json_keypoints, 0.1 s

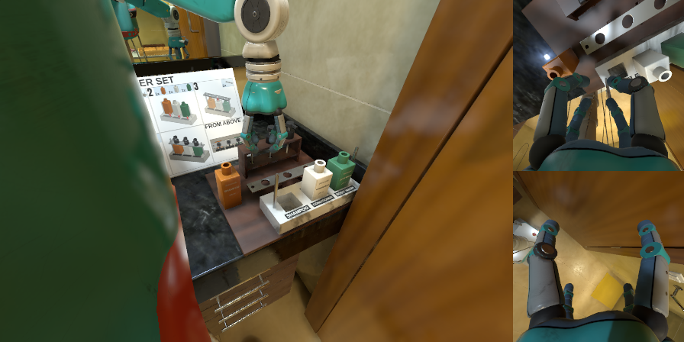R 236 -437 626, 56 -3 -83, -7 -100 -1, 126, tips 0 -73 123, 72 0 123, 0 72 123, -72 0 123. L 328 376 192, 1 -3 -100, 98 20 1, 38, tips 0 25 123, 25 0 123, 0 -26 123, -26 0 123. Base. Head 58 38. Camera 121 73 406, 42 67 -62, 85 -53 0
{"right": {"points": [169.2, -433.4, 725.1, 240.8, -364.4, 625.9, 231.2, -510.2, 625.2], "thumb": [0.0, -72.5, 123.2], "index": [72.4, 0.0, 123.3], "middle": [0.0, 72.4, 123.3], "ring": [-72.4, 0.0, 123.3]}, "left": {"points": [327.0, 379.5, 312.4, 356.7, 381.5, 192.6, 300.3, 369.8, 192.3], "thumb": [0.0, 25.4, 123.2], "index": [25.4, 0.0, 123.1], "middle": [0.0, -25.5, 123.2], "ring": [-25.5, 0.0, 123.1]}, "base": [0.0, 0.0, 0.000], "head": [1.013, 0.667]}

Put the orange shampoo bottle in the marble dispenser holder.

{"right": {"points": [169.2, -433.4, 725.1, 240.9, -364.5, 625.9, 231.2, -510.2, 625.2]}, "left": {"points": [283.0, 404.0, 299.4, 309.5, 416.2, 179.4, 258.6, 388.9, 179.3], "thumb": [0.0, 25.1, 122.9], "index": [24.7, 0.0, 123.0], "middle": [0.0, -25.1, 123.0], "ring": [-24.8, 0.0, 123.0]}, "base": [0.1, 0.0, 0.000]}
